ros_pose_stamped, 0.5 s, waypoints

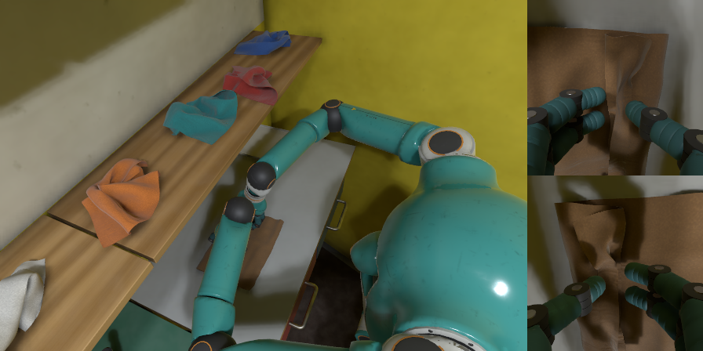R 526 -90 869, 32 1 -95, -95 0 -32, 16, tips 0 -17 146, 12 16 146, -12 16 147. L 526 31 869, 33 0 -94, 94 0 33, 16, tips 0 17 145, 12 -16 146, -12 -16 146. Base. Camera 173 393 1659, 34 -61 -71, -91 -42 -7
right_pose: {position: {x: 0.5259, y: -0.0896, z: 0.8685}, orientation: {x: -0.698, y: 0.697, z: -0.113, w: 0.119}}
right_gripper: {position: 0.0160}
right_thumb: {thumb_x: 0.0000, thumb_y: -0.0171, thumb_z: 0.1457}
right_index: {index_x: 0.0115, index_y: 0.0162, index_z: 0.1465}
right_middle: {middle_x: -0.0115, middle_y: 0.0159, middle_z: 0.1468}
left_pose: {position: {x: 0.5260, y: 0.0313, z: 0.8695}, orientation: {x: 0.696, y: 0.699, z: 0.119, w: 0.117}}
left_gripper: {position: 0.0165}
left_thumb: {thumb_x: 0.0000, thumb_y: 0.0175, thumb_z: 0.1451}
left_index: {index_x: 0.0115, index_y: -0.0160, index_z: 0.1464}
left_middle: {middle_x: -0.0115, middle_y: -0.0162, middle_z: 0.1464}
base: {forward: 0.0000, left: 0.0000, turn_left: 0.000}

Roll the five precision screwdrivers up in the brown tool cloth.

right_pose: {position: {x: 0.5246, y: -0.0891, z: 0.8751}, orientation: {x: -0.697, y: 0.696, z: -0.119, w: 0.127}}
right_gripper: {position: 0.0159}
right_thumb: {thumb_x: 0.0000, thumb_y: -0.0172, thumb_z: 0.1458}
right_index: {index_x: 0.0115, index_y: 0.0161, index_z: 0.1473}
right_middle: {middle_x: -0.0115, middle_y: 0.0160, middle_z: 0.1468}
left_pose: {position: {x: 0.5254, y: 0.0307, z: 0.8766}, orientation: {x: 0.694, y: 0.697, z: 0.125, w: 0.127}}
left_gripper: {position: 0.0166}
left_thumb: {thumb_x: 0.0000, thumb_y: 0.0175, thumb_z: 0.1453}
left_index: {index_x: 0.0115, index_y: -0.0161, index_z: 0.1468}
left_middle: {middle_x: -0.0115, middle_y: -0.0166, middle_z: 0.1466}
base: {forward: 0.0002, left: 0.0001, turn_left: 0.000}
